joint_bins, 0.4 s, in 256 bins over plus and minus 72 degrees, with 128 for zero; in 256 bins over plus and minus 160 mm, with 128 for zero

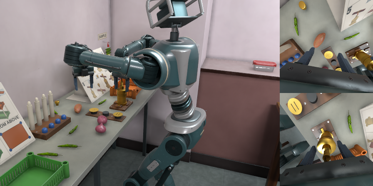R joints 92 23 -95 116 90 -85 6, 350 -32 114, 0 0 -100, 100 -6 0, 70. L joints 103 32 -106 92 101 -81 -156, 493 136 145, 0 -1 -100, -55 -84 1, 76. Torso joints 384. Base. Camera -433 1170 642, 45 -82 -36, -87 -49 3

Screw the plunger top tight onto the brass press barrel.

130 128 128 128 130 128 41 161 129 128 129 128 129 127 128 177 123 128 128 128
